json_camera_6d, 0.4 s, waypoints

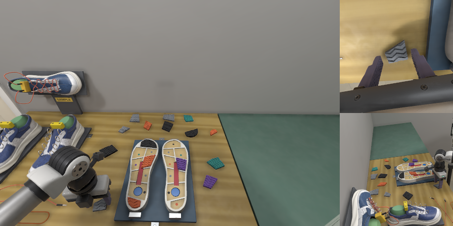R -235 292 498, 0 78 62, 99 -8 10, 55. Base. Camera 1368, 0 -78 -62
{"arm": {"position": [-0.235, 0.292, 0.498], "rotation": [-0.126, -0.619, 0.775, 0.992, -0.078, 0.099], "gripper": 0.055}, "base": [0.000, 0.000, 0.000]}

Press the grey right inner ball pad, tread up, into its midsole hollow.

{"arm": {"position": [-0.235, 0.301, 0.505], "rotation": [-0.133, -0.613, 0.779, 0.991, -0.081, 0.105], "gripper": 0.055}, "base": [0.000, 0.000, 0.000]}
